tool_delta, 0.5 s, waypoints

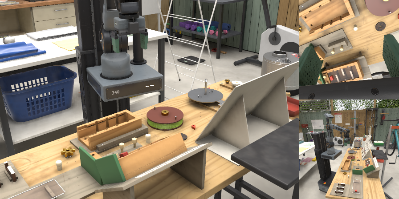R -74 309 1141, 0 100 0, 91 0 42, 94. Base. Camera 630, -1 41 91, 100 2 0

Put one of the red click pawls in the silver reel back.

R502500499500500500500 B516500506
